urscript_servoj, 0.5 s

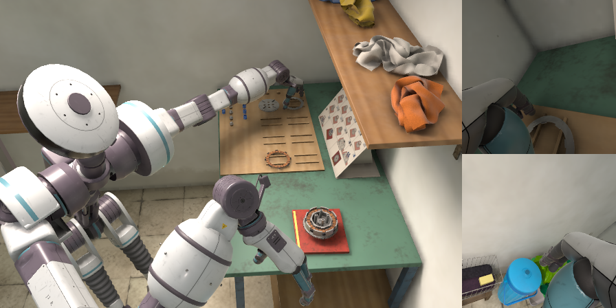R joints 108 14 -58 105 52 -114 70, 686 100 458, 0 0 -100, 100 0 0, 119, tips 21 -14 152, 30 130 154, 6 130 155. L joints -15 50 78 53 37 -58 16, 9 1150 39, 0 0 -100, -3 -100 0, 82, tips 21 12 152, 21 -126 154, 8 -55 93. Torso joints 474. Base. Camera 959 -336 1351, -50 52 -69, 75 66 -4
servoj([1.8904, 0.2513, -1.0167, 1.8286, 0.9023, -1.9826, 1.2255]) # right
rq_move(0) # right
set_thumb([0.021, -0.014, 0.152]) # right
set_index([0.030, 0.130, 0.154]) # right
set_middle([0.006, 0.130, 0.155]) # right
servoj([-0.2543, 0.8742, 1.3689, 0.9294, 0.6477, -1.0178, 0.2797]) # left
rq_move(80) # left
set_thumb([0.021, 0.012, 0.152]) # left
set_index([0.021, -0.126, 0.154]) # left
set_middle([0.008, -0.055, 0.093]) # left
set_torso([0.474])
set_base([0.000, 0.000, 0.0000])

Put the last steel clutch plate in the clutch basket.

servoj([1.8908, 0.2501, -1.0172, 1.8276, 0.9020, -1.9827, 1.2257]) # right
servoj([-0.2380, 0.8693, 1.3516, 0.9101, 0.6446, -0.9937, 0.2744]) # left
set_index([0.021, -0.128, 0.153]) # left
